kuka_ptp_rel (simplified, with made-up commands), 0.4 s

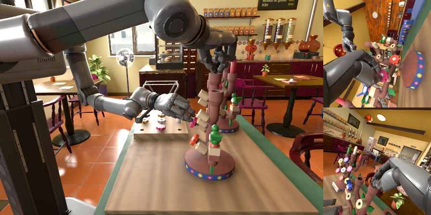R joints 72 17 -33 51 89 -49 -22, 750 94 318, 5 55 -83, 59 65 47, 0, tips 17 40 123, 24 52 125, 6 51 123, -13 41 61. L joints 3 4 -16 92 -32 -7 -3, 664 147 141, 86 20 -48, -48 63 -61, 9, tips 17 -34 124, 25 -60 124, 6 -59 124, -13 -40 67. Torso joints 711. Base. Camera 824 -410 369, -41 86 -31, 91 42 -2

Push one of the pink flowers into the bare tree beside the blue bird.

R: PTP_REL {A1 0.97, A2 -0.71, A3 0.22, A4 -2.23, A5 0.44, A6 -0.37, A7 -1.13}
L: PTP_REL {A1 2.50, A2 -1.03, A3 1.74, A4 -4.58, A5 0.20, A6 1.38, A7 -0.54}
L: GRIP(10.0)
